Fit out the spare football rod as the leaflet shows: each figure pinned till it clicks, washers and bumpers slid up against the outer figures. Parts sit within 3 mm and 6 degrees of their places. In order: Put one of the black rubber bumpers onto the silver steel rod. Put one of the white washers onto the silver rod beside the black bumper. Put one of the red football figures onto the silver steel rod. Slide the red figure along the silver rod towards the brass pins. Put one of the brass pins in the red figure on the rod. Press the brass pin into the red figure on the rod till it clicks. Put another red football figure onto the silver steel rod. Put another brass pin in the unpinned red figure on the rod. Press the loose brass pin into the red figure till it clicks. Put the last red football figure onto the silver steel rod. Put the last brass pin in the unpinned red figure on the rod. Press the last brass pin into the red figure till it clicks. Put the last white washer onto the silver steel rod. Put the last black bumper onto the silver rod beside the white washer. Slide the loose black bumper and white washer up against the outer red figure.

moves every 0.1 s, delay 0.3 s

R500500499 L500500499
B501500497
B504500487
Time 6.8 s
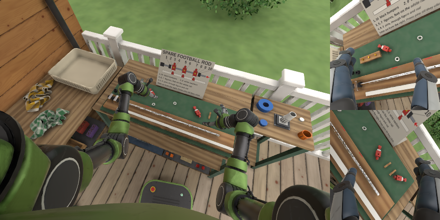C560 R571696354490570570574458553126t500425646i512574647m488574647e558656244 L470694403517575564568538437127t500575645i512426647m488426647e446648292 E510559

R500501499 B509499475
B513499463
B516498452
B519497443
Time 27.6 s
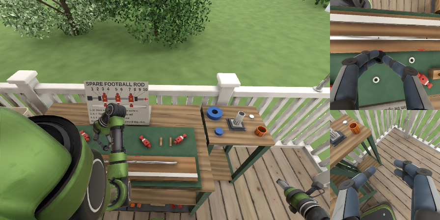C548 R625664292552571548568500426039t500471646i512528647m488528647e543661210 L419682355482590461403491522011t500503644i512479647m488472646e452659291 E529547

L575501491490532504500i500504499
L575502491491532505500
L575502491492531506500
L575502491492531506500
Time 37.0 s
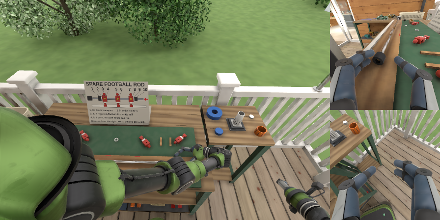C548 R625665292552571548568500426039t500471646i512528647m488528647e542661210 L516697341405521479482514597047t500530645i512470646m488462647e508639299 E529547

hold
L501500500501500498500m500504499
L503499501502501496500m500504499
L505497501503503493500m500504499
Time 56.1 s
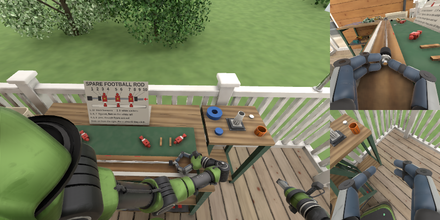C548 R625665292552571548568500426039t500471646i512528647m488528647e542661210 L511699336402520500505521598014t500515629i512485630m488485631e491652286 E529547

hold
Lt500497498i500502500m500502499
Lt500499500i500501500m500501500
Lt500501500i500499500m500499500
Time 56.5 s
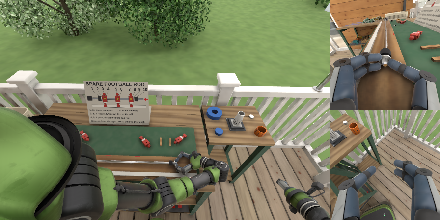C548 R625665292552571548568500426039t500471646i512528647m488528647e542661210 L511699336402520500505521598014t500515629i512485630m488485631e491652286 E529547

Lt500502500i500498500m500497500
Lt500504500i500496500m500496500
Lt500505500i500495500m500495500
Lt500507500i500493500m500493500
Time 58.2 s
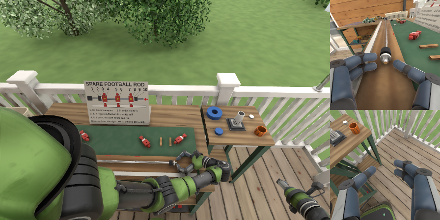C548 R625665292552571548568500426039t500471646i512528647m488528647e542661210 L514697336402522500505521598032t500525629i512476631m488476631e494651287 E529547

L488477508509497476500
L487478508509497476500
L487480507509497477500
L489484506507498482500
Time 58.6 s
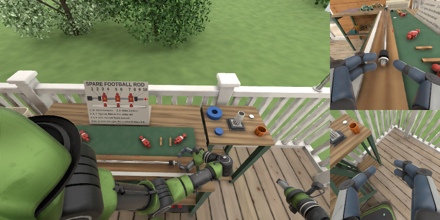C548 R625665292552571548568500426039t500471646i512528647m488528647e542661210 L514691338409542500506513599032t500525629i512476631m488476631e484655284 E529547

L492488504505499487500
L495493502503499492500
hold
L499499500501500499500
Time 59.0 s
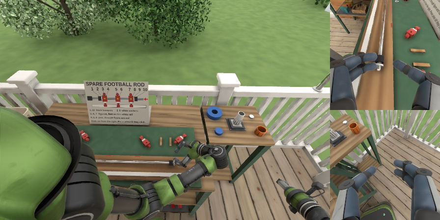C548 R625665292552571548568500426039t500471646i512528647m488528647e542661210 L510685341423564502505502600032t500525629i512476631m488476631e476658282 E529547

hold
hold
hold
L491501502501497498500t500507500i500493500m500493499
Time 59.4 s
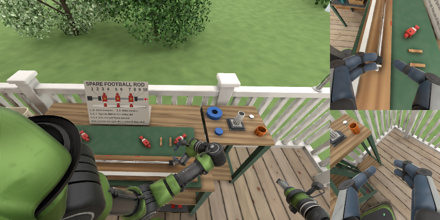C548 R625665292552571548568500426039t500471646i512528647m488528647e542661210 L510684342426567503504500600032t500525629i512476631m488476631e475659281 E529547

L481501505502492496500
L464501510504485493500
L450501515506479490500
L438500518508475488500t500501500m500499500
L431500520510472487500
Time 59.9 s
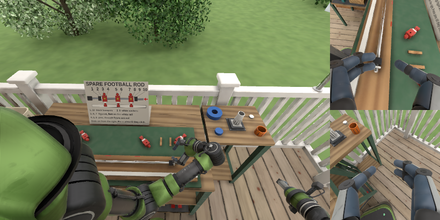C548 R625665292552571548568500426039t500471646i512528647m488528647e542661210 L506684343428569500499499600043t500530629i512471631m488471630e473659281 E529547

L428500520511470488500
L427500520512470488500
L427500520512469489500
L427500520513469490500
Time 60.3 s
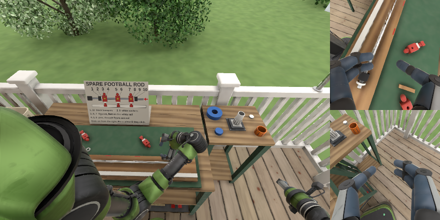C548 R625665292552571548568500426039t500471646i512528647m488528647e542661210 L487684349440579487470493595046t500532629i512469631m488469630e464661281 E529547

L427500520513469491500
L427500519514469492500
L427500519515469492500
L427500520515469493500
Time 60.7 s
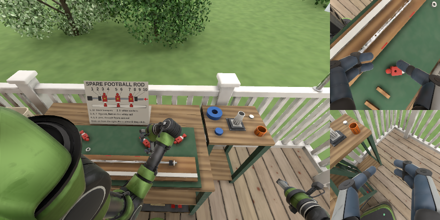C548 R625665292552571548568500427039t500471646i512528647m488528647e542661210 L463684356458589480437488577046t500532629i512469631m488469630e459661281 E529547

L427501520515468494500
L428501519515468495500
L428501519515468496500
L428500519516468496500
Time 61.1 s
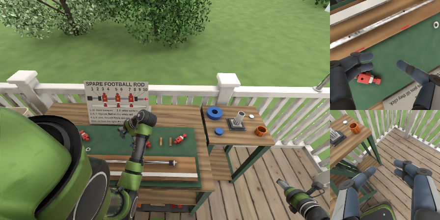C548 R625664292552571548568500427039t500471646i512528647m488528647e542661210 L440684363474595482413485547046t500532629i512469631m488469630e456661285 E529547

L429500519516468497500
L429500519516468498500
L430501519515468499500
L430502518515467499500
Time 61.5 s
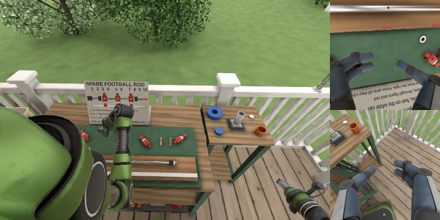C548 R625664292552571548568500427039t500471646i512528647m488528647e543661210 L417684370486599492401487510046t500532629i512469631m488469630e450659293 E529547

L434504517515467500500
L438508515515468501500
L446514513514469502500
L454519511513471502500
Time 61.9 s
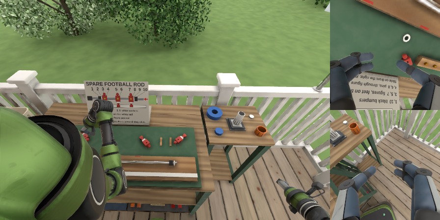C548 R625664292552571548568500427039t500471646i512528647m488528647e543661210 L394685378489599504405491471046t500532629i512469631m488469630e442655303 E529547

L466519508511476502500
L476515506508482502500
L487509503505489501500
L494504501
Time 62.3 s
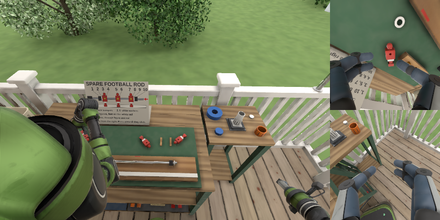C548 R625664292552571548568500426039t500471646i512528647m488528647e543661210 L376689383485598515421497439046t500532629i512469631m488469630e435651309 E529547

hold
hold
hold
hold
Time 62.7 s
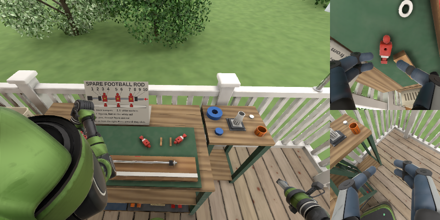C548 R625664292552571548568500426039t500471646i512528647m488528647e543661210 L372692384482597518429500429046t500532629i512469631m488469630e433650310 E529547

hold
hold
L501500500
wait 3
L500504499
L500508499
L500515499
L500520499500501501500
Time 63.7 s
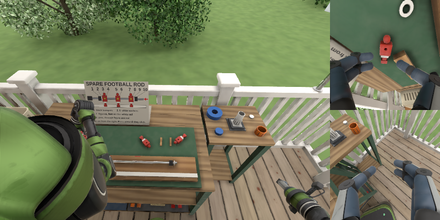C548 R625664292552571548568500426039t500471646i512528647m488528647e543661210 L372692384482597519429500429046t500532629i512469631m488469630e433650310 E529547

L500523499
L501523499
L501521499500500500500
L501518499
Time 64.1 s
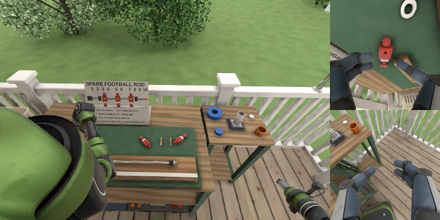C548 R625664292552571548568500426039t500471646i512528647m488528647e543661210 L372698384482597518429500430046t500532629i512469631m488469630e434650310 E529547

L500513499
L500508499
hold
L500502499
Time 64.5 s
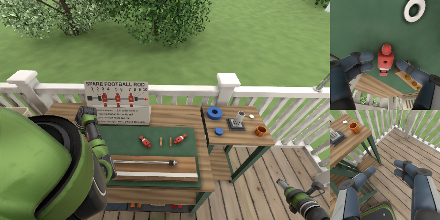C548 R625664292552571548568500426039t500471646i512528647m488528647e543661210 L372704384482597518429500430046t500532629i512469631m488469630e434651309 E529547

hold
Lt500495500i500505500m500505500
hold
Lt500495500i500505500
Lt500495500i500505500m500505500
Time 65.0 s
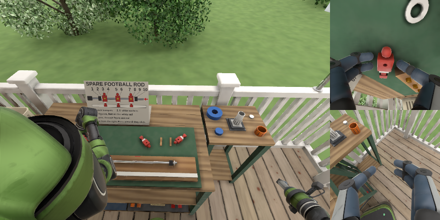C548 R625664292552571548568500426039t500471646i512528647m488528647e543661210 L372705384482597518429500430046t500532629i512469631m488469630e434651309 E529547

Lt500495500i500505500m500505500
Lt500495500i500505500
Lt500498500i500505500m500505500
Li500501499m500501500
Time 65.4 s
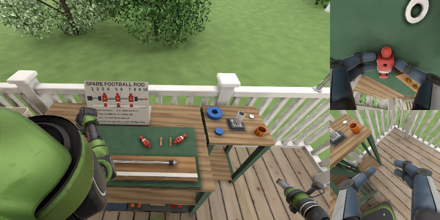C548 R625664292552571548568500426039t500471646i512528647m488528647e543661210 L372705384482597518429500430033t500525629i512476631m488475630e434651309 E529547

Lt500497498i500502498m500502499
Lt500494497i500503498m500503499
Li500504498m500503498
Lt500494498i500505499m500504499
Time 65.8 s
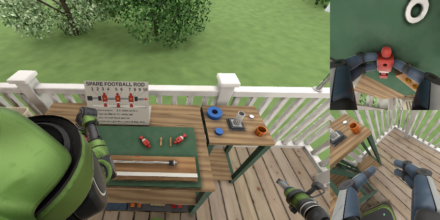C548 R625664292552571548568500426039t500471646i512528647m488528647e543661210 L372705384482597518429500430030t500524630i512478631m488478631e434651309 E529547

hold
hold
Li500505498m500504498
hold
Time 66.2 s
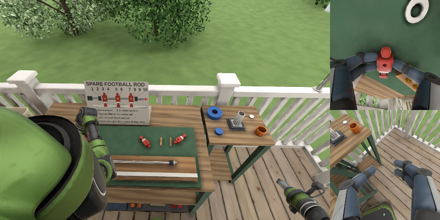C548 R625664292552571548568500426039t500471646i512528647m488528647e543661210 L372705384482597518429500430028t500523629i512478631m488478630e434651309 E529547

hold
L500499499
L500496499
L500488499
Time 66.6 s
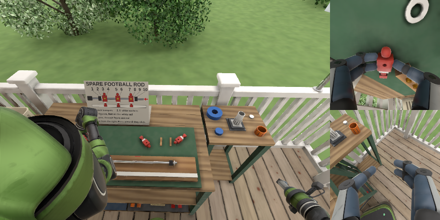C548 R625664292552571548568500426039t500471646i512528647m488528647e543661210 L372705384482597518429500430028t500523629i512478631m488478630e434651309 E529547

L500480500
L501470500503499500500
L502464499506496500500
L505462498515490501500
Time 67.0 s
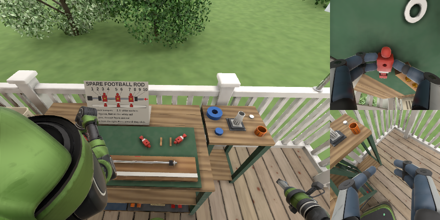C548 R625664292552571548568500426039t500471646i512528647m488528647e543661210 L372703384482597518429500430028t500523629i512478631m488478630e434651309 E529547

L509463496523484501500
L513467495532478500500
L516468495538473498500
L518469496540469495500
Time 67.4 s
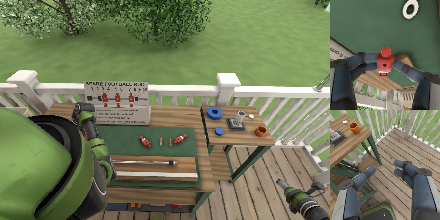C548 R625664292552571548568500426039t500471646i512528647m488528647e543661210 L373691384480594527434507425028t500523629i512478631m488478630e435653305 E529547

L520470497540467492500
L525474497538466487500
L531479497536466483500
L538486497533465478500
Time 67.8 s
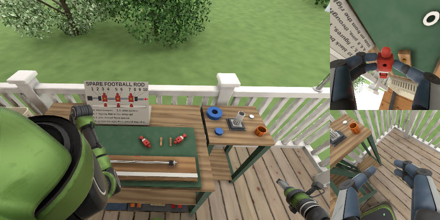C548 R625664292552571548568500426039t500471646i512528647m488528647e543661210 L378680384469577556459542419028t500523629i512478631m488478630e441658294 E529547

L545492497529464474500
L549497498525464470500
L552500498521464467500
L552501498516464465500
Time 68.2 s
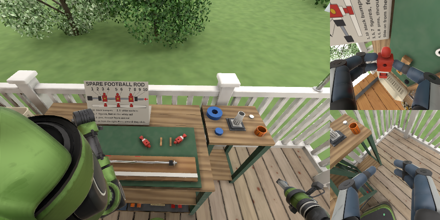C548 R625664292552571548568500426039t500471646i512528647m488528647e543661210 L388673383457559569502577436028t500523629i512478631m488478630e447660284 E529547

L552502498512465463500
L548505499506464462500
L542511500501464462500
L533519501494464462500
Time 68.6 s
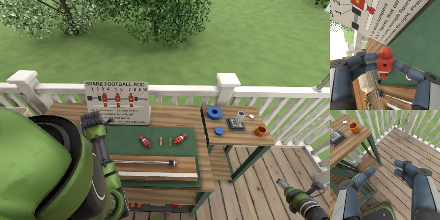C548 R625664292552571548568500426039t500471646i512528647m488528647e543661210 L405672382451561563553578466028t500523629i512478631m488478630e450661280 E529547

L526526502488465463500
L520531502482466464500
L516532502478467465500
L514531502473468467500
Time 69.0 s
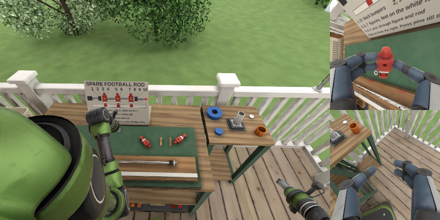C548 R625665292552571548568500426039t500471646i512528647m488528647e542661210 L419676382459581543588546497028t500523629i512478631m488478630e449660286 E529547

L512530503471470469500
L511529502471474473500
L508530501475479478500
L505531500482486485500
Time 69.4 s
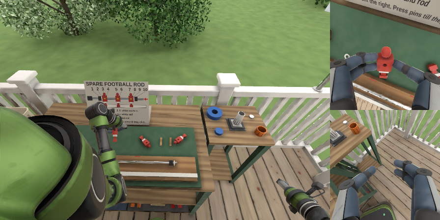C548 R625664292552571548568500426039t500471646i512528647m488528647e543661210 L425687382485599507596513525028t500523629i512478631m488478630e443657298 E529547

L503531500490492491500
L501528499
L500522499
L500516499
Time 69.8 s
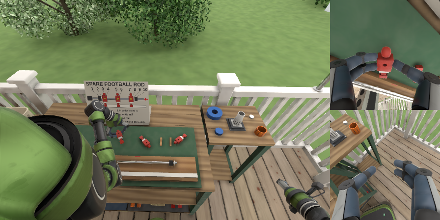C548 R625664292552571548568500426039t500471646i512528647m488528647e543661210 L428697382510597479589501545028t500523629i512478631m488478630e439653306 E529547

L500510500
hold
hold
L500501499
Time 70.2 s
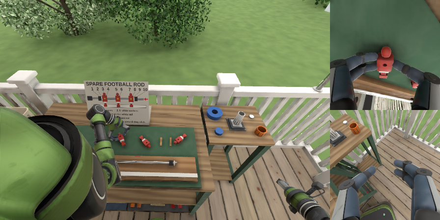C548 R625664292552571548568500426039t500471646i512528647m488528647e543661210 L428704382513597477589500547028t500523629i512478631m488478630e439653307 E529547

hold
hold
hold
Lt500497499i500502499m500502499
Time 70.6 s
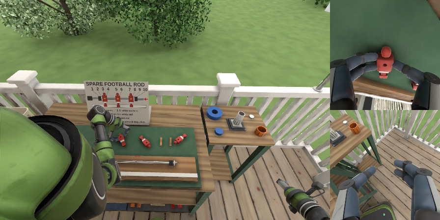C548 R625664292552571548568500426039t500471646i512528647m488528647e543661210 L428705382512597477589500546028t500523629i512478631m488478630e439653307 E529547

Lt500499500i500501500m500501500
Lt500502500i500499500m500499500
Lt500503500i500497500m500497500
Lt500504500i500496500m500496500
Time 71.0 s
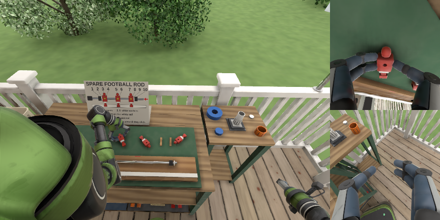C548 R625664292552571548568500426039t500471646i512528647m488528647e543661210 L428705382512597477589500546028t500523629i512478631m488478630e439653306 E529547

Lt500508500i500492500m500492500
Lt500508501i500492501m500492501
Lm500494502
hold
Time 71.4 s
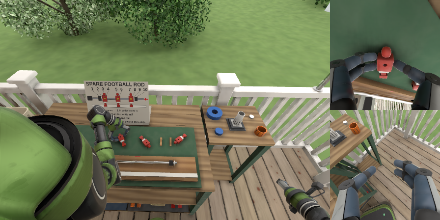C548 R625664292552571548568500426039t500471646i512528647m488528647e543661210 L428705382512597477589500546035t500527630i512475631m488475630e439653306 E529547

hold
L500499500m500499500
L500495499
L500488499
L500479499
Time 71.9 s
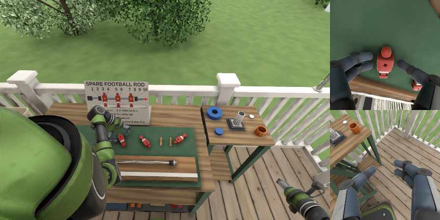C548 R625664292552571548568500426039t500471646i512528647m488528647e543661210 L428705382512597477589500546049t500534630i512468632m488468632e439653306 E529547

L500471499502500501500
L500464499505500502500
L501463498509500503500
L501464498513500504500
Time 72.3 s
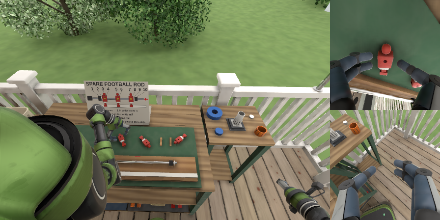C548 R625664292552571548568500426039t500471646i512528647m488528647e543661210 L428701382512597478589500546050t500534630i512468632m488467632e439653306 E529547

L501470497514500504500
L500476498512500504500
L500485498508500503500
L500492499
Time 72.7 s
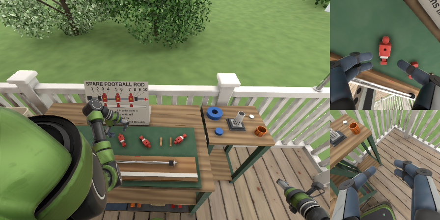C548 R625664292552571548568500426039t500471646i512528647m488528647e543661210 L429688382509599488589498546050t500534630i512468632m488467632e440655302 E529547

hold
hold
hold
B500501501
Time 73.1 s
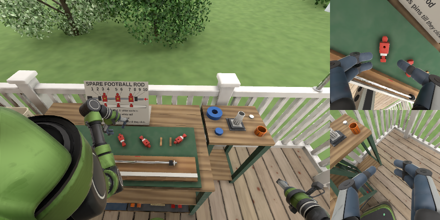C548 R625664292552571548568500426039t500471646i512528647m488528647e543661210 L428683382506600498589496546050t500534630i512468632m488467632e441656300 E529547

B497508507
B492520517
B487533528
B482544537
B479551543
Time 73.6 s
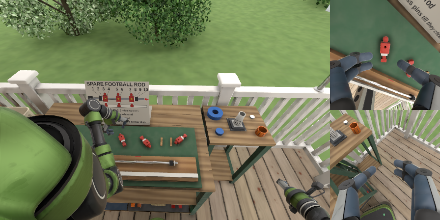C548 R623665294551571548569500427039t500471646i512528647m488528647e539661212 L425683381505600498588497547050t500534630i512468632m488467632e436656299 E528547

B478553546
B479550544
B481544538
B486534530
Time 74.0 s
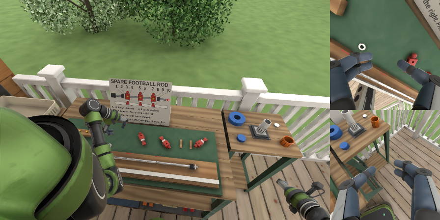C547 R619662300549571551572500431039t500471646i512528647m488528647e539659214 L417681377506600498586496551050t500534630i512468632m488467632e431654295 E529547

B491522520
hold
hold
hold
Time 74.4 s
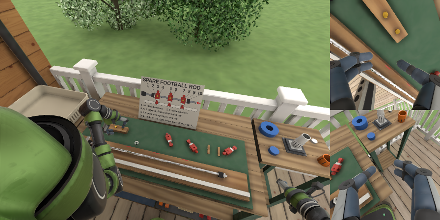C547 R628664294551570549570499429039t500471646i512528647m488528647e548661209 L428684377506600498587496549050t500534630i512468632m488467632e443656295 E529547

hold
hold
hold
hold
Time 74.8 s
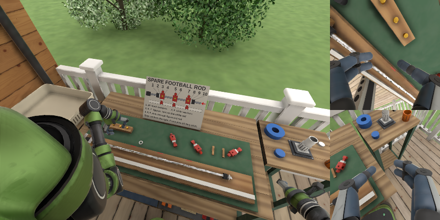C546 R630662295551571549570500428039t500471646i512528647m488528647e548658211 L430680379505600498587496548050t500534630i512468632m488467632e445653297 E528547

hold
hold
hold
R498501500 L499501499501500501500t500499499i500500499m500501499
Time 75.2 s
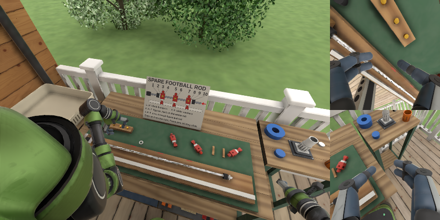C547 R627668292551571549569500428039t500471646i512528647m488528647e546665208 L429687378506600498588496548050t500534630i512468632m488467632e443659296 E529547

R493502504500498500500t500499500i500501500m500501500 L496499496503503504500t500491499i500509499m500509499
R485504509499496501500 L492498493507506509500t500488499i500512499m500512499
R472506519498492502500 L484495487513512518500t500487499i500511499
R460508527497489503500 L477494482519517526500t500499499i500501499m500501499
